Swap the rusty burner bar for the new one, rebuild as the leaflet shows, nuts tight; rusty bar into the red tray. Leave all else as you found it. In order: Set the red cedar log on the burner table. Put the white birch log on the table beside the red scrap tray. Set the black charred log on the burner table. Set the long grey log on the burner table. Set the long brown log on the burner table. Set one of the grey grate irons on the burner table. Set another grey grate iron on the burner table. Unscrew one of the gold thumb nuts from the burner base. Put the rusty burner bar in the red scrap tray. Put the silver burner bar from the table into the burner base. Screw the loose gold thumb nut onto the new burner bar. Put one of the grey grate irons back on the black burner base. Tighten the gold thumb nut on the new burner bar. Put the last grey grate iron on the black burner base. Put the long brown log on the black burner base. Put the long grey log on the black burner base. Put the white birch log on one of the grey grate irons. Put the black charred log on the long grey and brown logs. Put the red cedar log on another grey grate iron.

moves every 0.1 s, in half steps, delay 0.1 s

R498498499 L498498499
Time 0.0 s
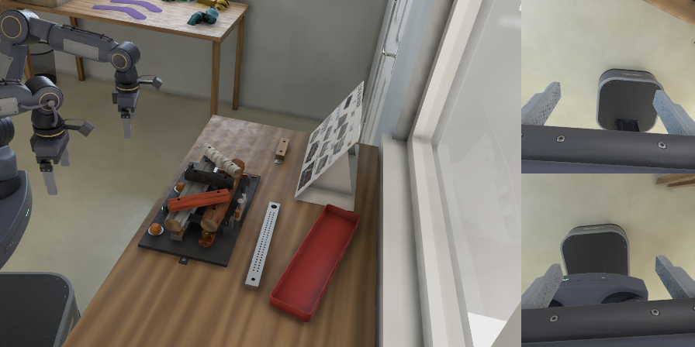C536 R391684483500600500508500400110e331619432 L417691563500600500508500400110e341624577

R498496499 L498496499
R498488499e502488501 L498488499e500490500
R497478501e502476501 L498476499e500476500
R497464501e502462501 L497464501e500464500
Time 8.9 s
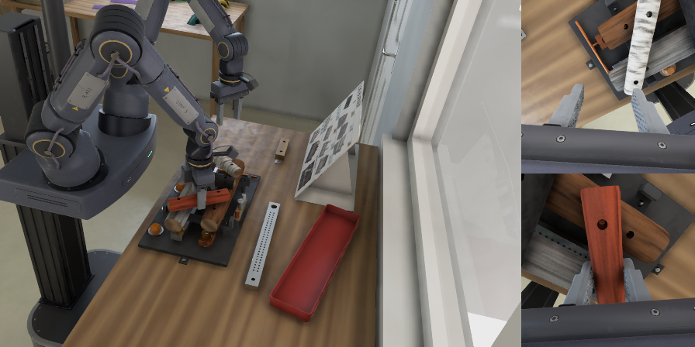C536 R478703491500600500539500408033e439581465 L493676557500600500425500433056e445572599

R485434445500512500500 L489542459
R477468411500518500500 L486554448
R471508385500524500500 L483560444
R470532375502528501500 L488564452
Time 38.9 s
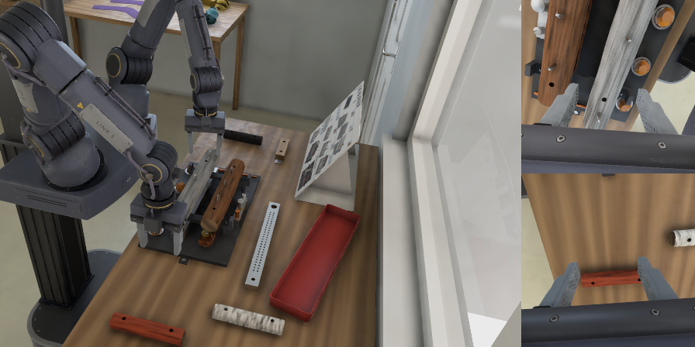C536 R462691434500600499598500478068e407577442 L476690530500600501400500504068e453574580

L477560436498528499500
L487584467500516500500
L496586491
L499576502
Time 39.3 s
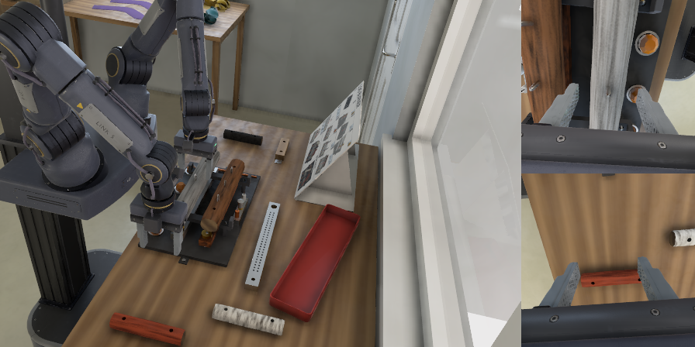C536 R462691434500600499598500478068e407577442 L472703518500600501402500522068e460580565

L500554504498500499460
L498526503498500499460
L498508503498498499460
hold
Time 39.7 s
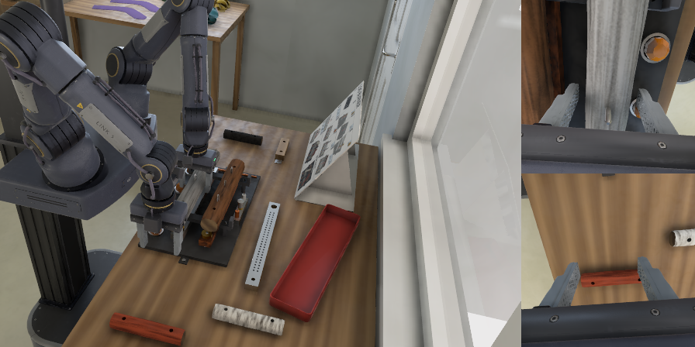C536 R462691434500600499598500478068e407577442 L472712518500600500403500522068e464586557

L499498502500500500460
L499498502500500500460
L499498502500500500490
L499498502500500500490
L499498502500500500490
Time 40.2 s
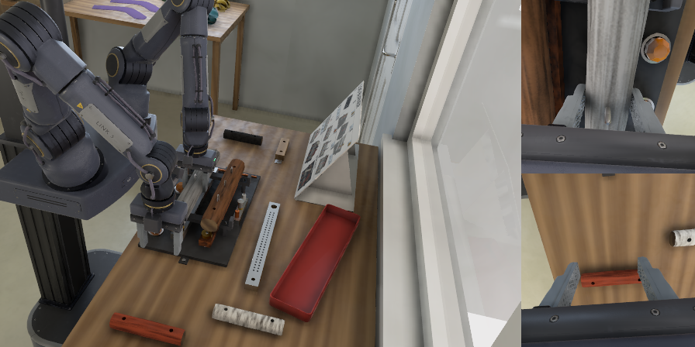C536 R462691434500600499598500478068e407577442 L472713519500600500402500522050e464586557

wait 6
L501498503
hold
hold
hold
R505498519 L498476503
R513498537 L498450503
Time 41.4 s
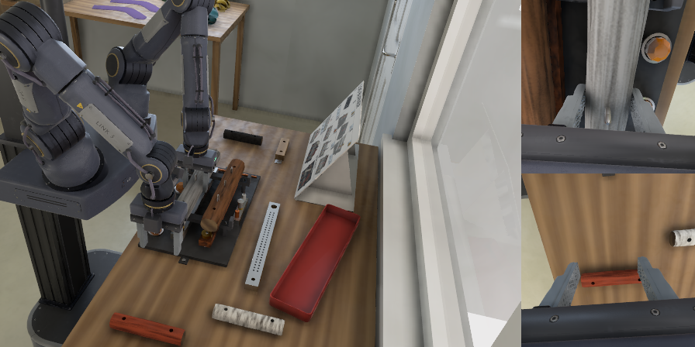C536 R462691434500600499598500478068e407577442 L473713519500600500402500522050e465586557

R523496564 L501420505500496500500
R531496587 L507400516500490500500
R538498602 L523404541500472500500
R541498606 L538424570500452500500
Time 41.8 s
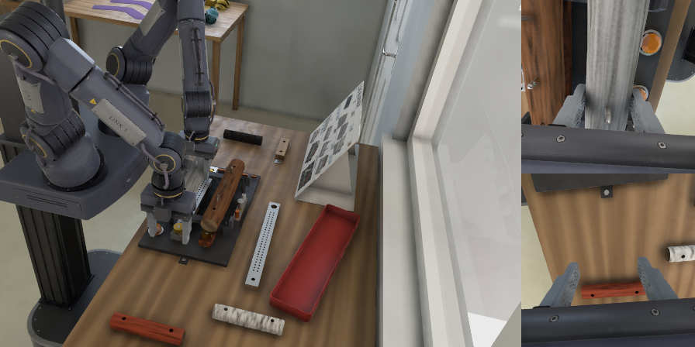C536 R467690445500600499598500478068e411577444 L473699520500600500402500519050e459579567

R541498606 L552460594499434502500
R541496606 L562482609500422500500
R543498607 L565496615500416500500
R543498607 L565498615500416500500
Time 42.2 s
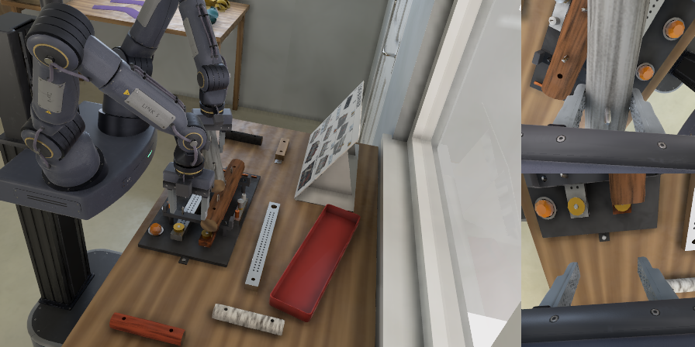C536 R476690467500600499598500478068e421578448 L483689537500600500403500475050e453574583

R541498606 L565498615500416500500
R541496606 L565498615501416498500
R541496606 L564506610503420499500
R540500603 L558520600502426501500
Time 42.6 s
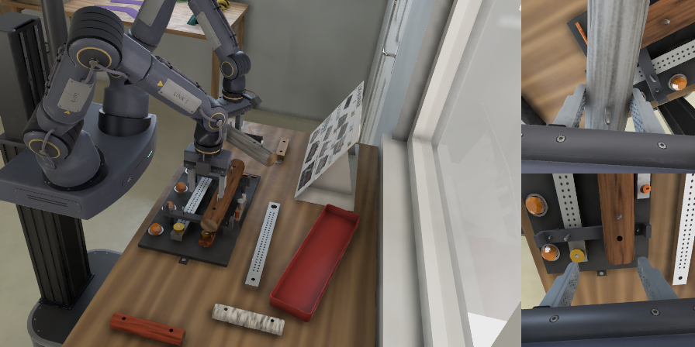C536 R485690489500600499598500478068e434581457 L497689561500600499435499424050e452574591

R540508603 L549548583500438500500
R535518591 L534574561501456498500
R523544564 L518590533501478498500
R512570535 L505596512500492500500
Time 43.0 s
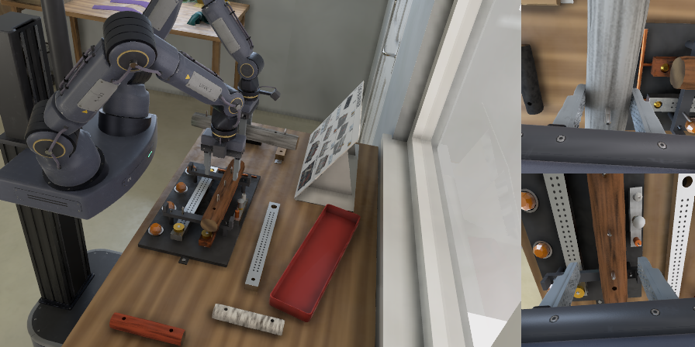C536 R493692510500600499598500478068e446585468 L508699578500600500474500403050e460579592

R503582511 L498596499
R499576502 L498592496500500500500
R497562498 L498574496
R497542498501500498460 L497552498500500500518
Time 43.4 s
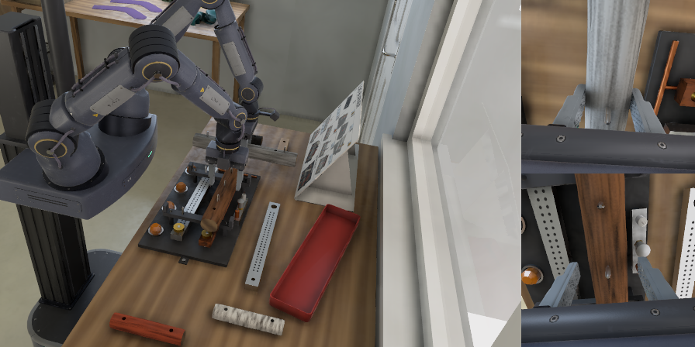C536 R495707514500600499598500478068e455593475 L509720580500600500478500402050e475590589

R497522498501500498460 L497526498
R498506499500500500460
hold
R498498499500500500460
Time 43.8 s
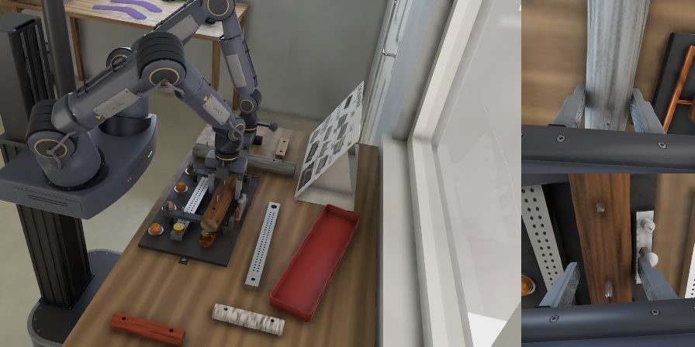C536 R495713514500600500598500478065e458596476 L508727580500600500478500402050e480596588

R497500498500500500460 L498498499
R497500498500500500490
R498500499500500500490
R498500499500500500490
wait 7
L498498496
hold
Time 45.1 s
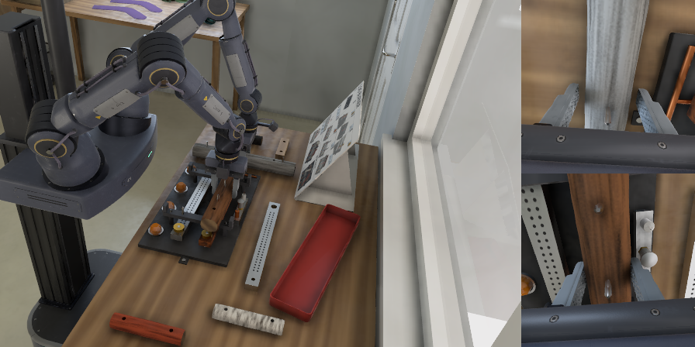C536 R495713514500600499598500478049e458596476 L509727580500600500478499402068e480596588

hold
hold
R498478499 L497488501
R498454496 L497474501
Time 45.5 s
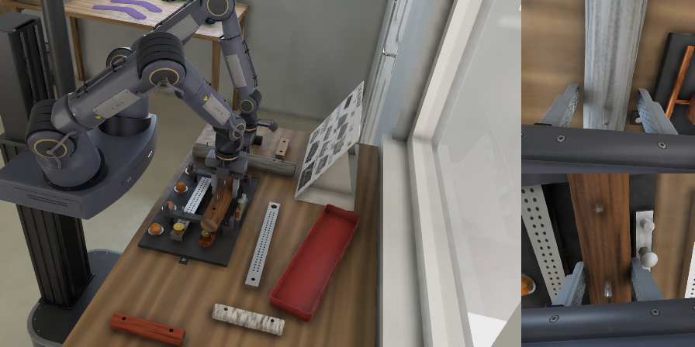C536 R495713514500600499598500478049e458596476 L508727580500600500478499402068e480596587

R494424487501508498500 L498450499
R486414469501520498500 L496434495
R477438432500542500500 L489426480
R468478399500562500500 L478430462500500500474
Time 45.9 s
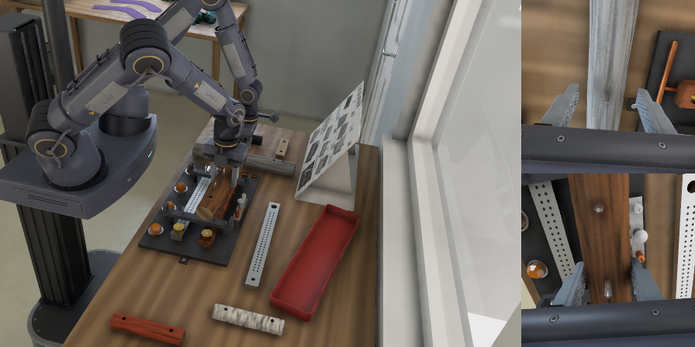C536 R493698510501600500595499469049e451589472 L508717579500600499478499402068e474589589

R461506379502574501500 L469446441
R458508375500578500500 L461462427
R458508375500578500500 L458474421
R458508375500578500500 L458476421
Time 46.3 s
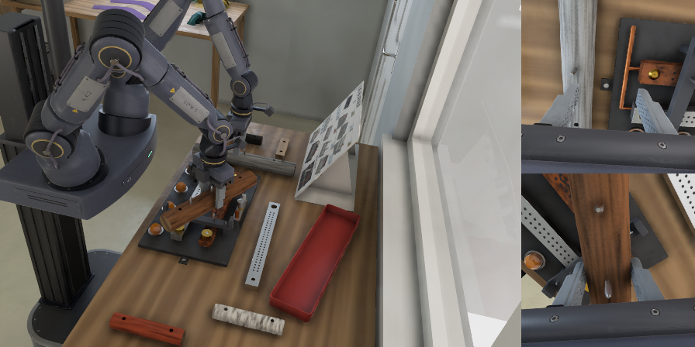C536 R486699486500600500566500425049e440583462 L502707567500600500478500402062e465581584

R460508376499578502500 L458476421500500500500
R458510380499576502500 L459480422
R462514381498574499500 L460490424
R462522389498570499500 L463502431
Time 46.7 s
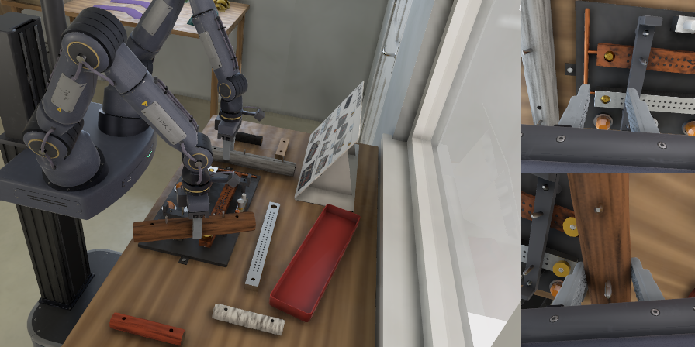C536 R478702460500600500517500401049e432580454 L494702551500600500478500402042e459578575

R470542407499558502500 L472530452
R479566433499542502500 L486554476
R488586465500522500500 L494564494
R494588490 L498556499
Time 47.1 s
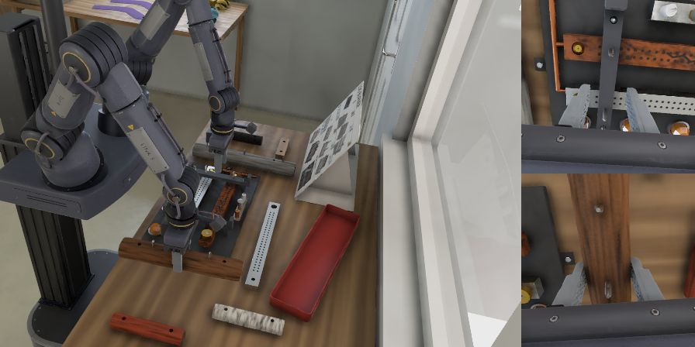C536 R473713442500600500479500402049e433584448 L489710542500600500478500402042e461580566

R498570503 L499542502
R498550503498500499518 L499530502498500499460
R499524502 L498516503500500500460
R498506503 L496504502500500500460
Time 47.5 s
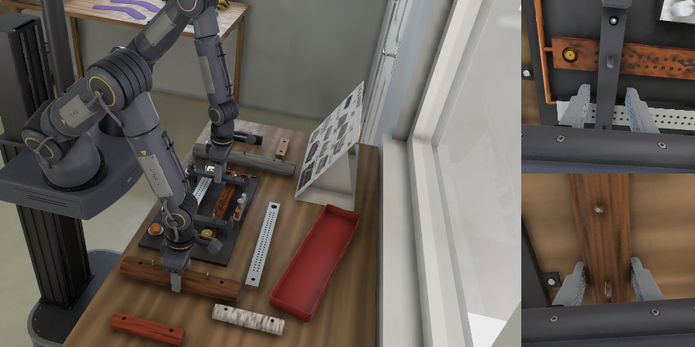C536 R472727442500600500478500403050e444594446 L489718542500600500478500402042e467586561

hold
hold
R499500502 L499500502500500500471
L500498500
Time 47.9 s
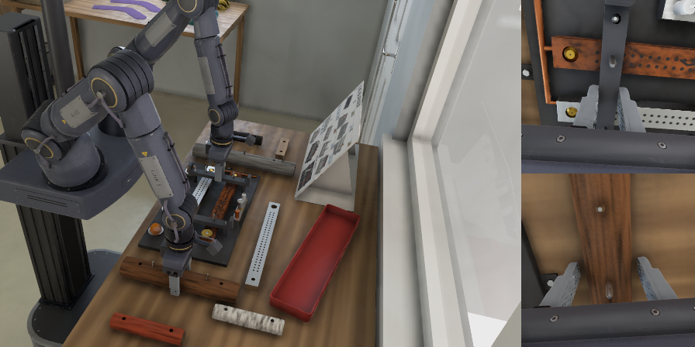C536 R472728442500600500478500403067e445595446 L489718542500600500478500402022e467587560

hold
hold
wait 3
R499478502 L497476501
R498456503 L500452504
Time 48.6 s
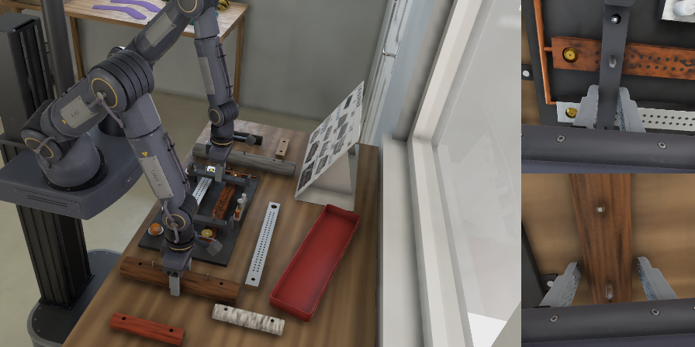C536 R472728442500600500478500402067e445595446 L489718542500600500478500402022e467587560

R500422512500500500500 L506430531
R500406528500500500474 L513430562
R506418563500500500500 L520456599
R509444597 L526488621
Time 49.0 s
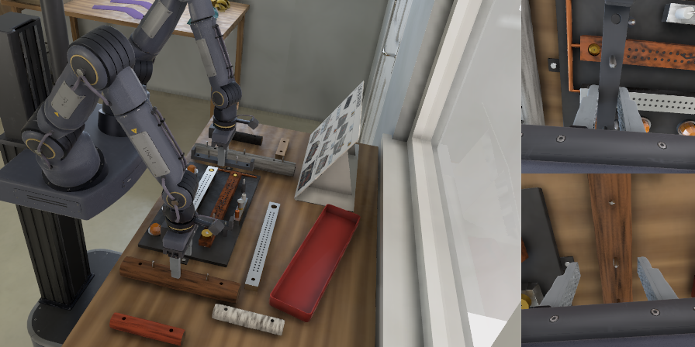C536 R473712446501600500478500402067e436586449 L491706550500600500478500402022e461579570

R513464615 L528506633
R514470621 L530510634
R511474619 L527510630
R511478619 L527512630
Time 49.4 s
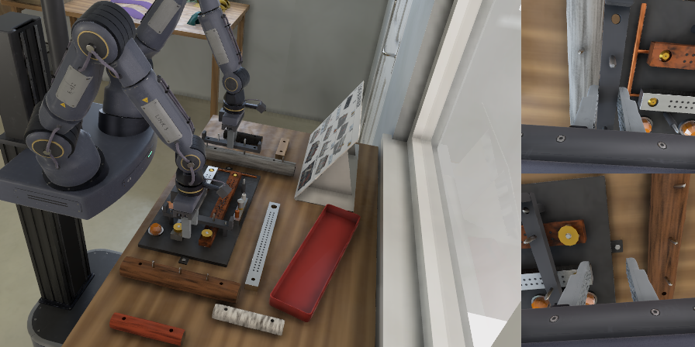C536 R475704469500600499478500402041e434579461 L497707576500600499478499402022e462579587

R509496609 L526526621
R509522593 L523544605
R507554557 L515570566
R502574522 L507584529
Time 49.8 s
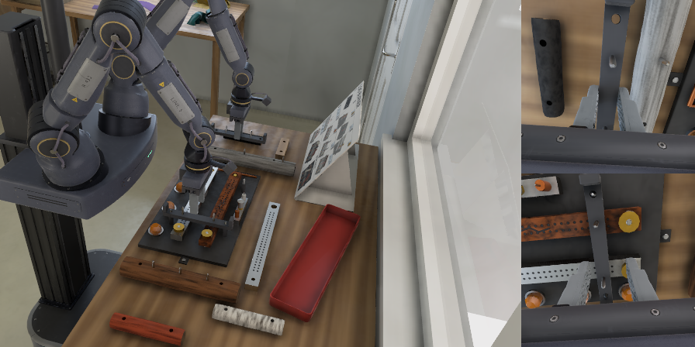C536 R478706490500600499478499402041e439579474 L502715600500600500478500402022e466585601

R497570501 L499576502
R498548496500500500460 L498554496501500498520
R497524498500500500460 L497526498
R498508499501500498460
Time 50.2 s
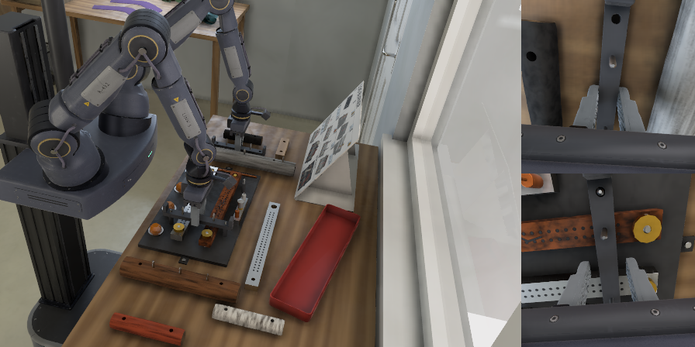C536 R478718491500600499478499403041e449587480 L503730602500600500478500402022e477596603

R498500499501500498461 L497498498
hold
hold
hold
L498498499
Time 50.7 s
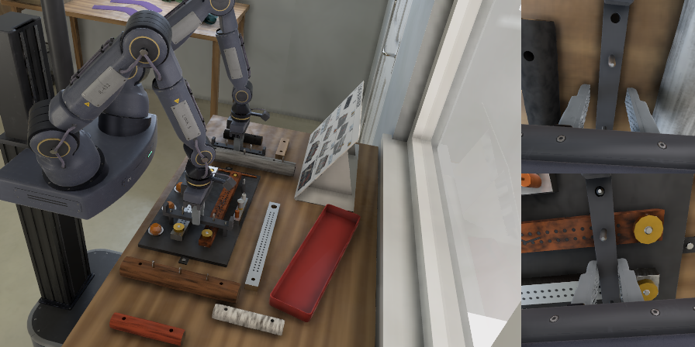C536 R478719491500600500478500403021e450587480 L503730602500600500478500402042e478597603

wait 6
R498498496
hold
hold
hold
R498488499 L498476499
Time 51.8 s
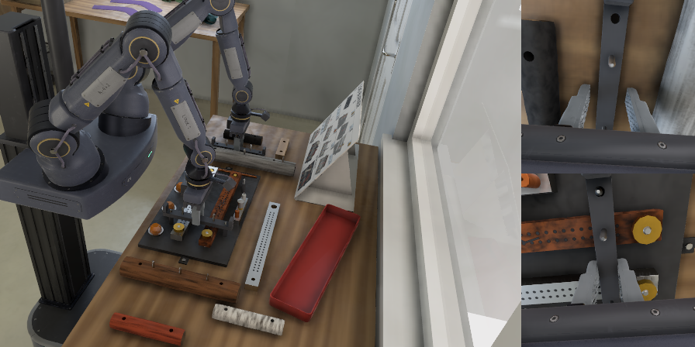C536 R478719491500600500478500403021e450587480 L503730602500600500478500402042e478597603

R498474499 L498450496500502500500
R498454496e467474477 L496416486500510500500
R496440491 L493398471500524500503
R492438470 L490406437500552500500
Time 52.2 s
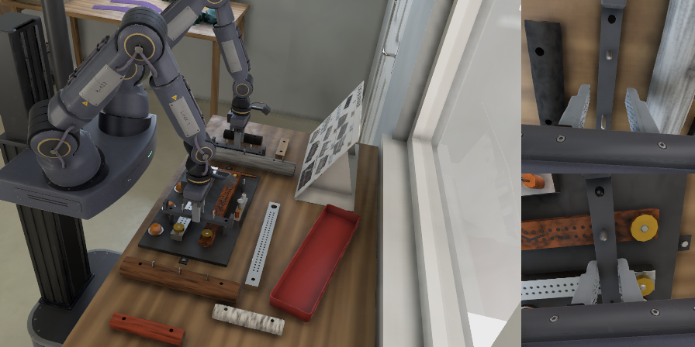C536 R478715491500600500478500402021e447585478 L503721601500600500476500403042e472590602

R486450448 L484434403500578500500
R482476427 L480468381500596500500
R480496417 L480488374500602500500
R479504412 L479498366500608500500
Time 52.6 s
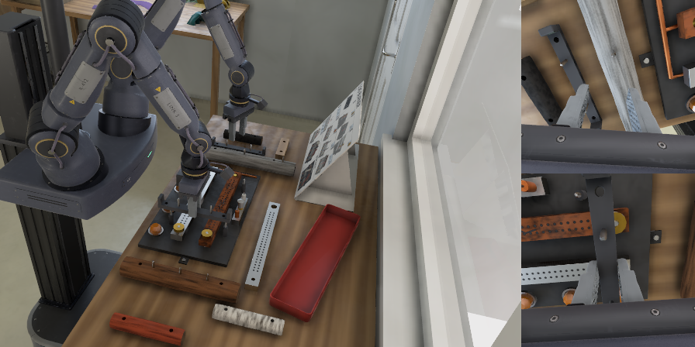C536 R476705481500600500478500402021e437579469 L500707584500600500433500425045e462581598

R477504411 L479500366500608500500
R479504412500500500500 L478500368500608500500
R477504411 L478500368500608500500
R479504415 L479498371500606500500
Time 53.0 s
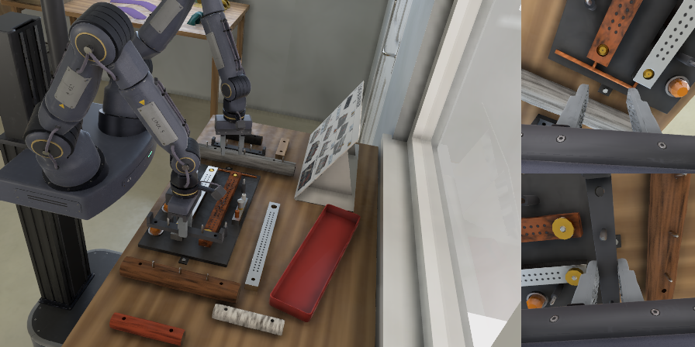C536 R472707463500600500478500402021e433580459 L496707557500600500400500493045e467583589

R478504414 L478498368498608499500
R479504412 L479498366497608501500
R479504415 L479500371500606500500
R480506417 L479500371500608500500
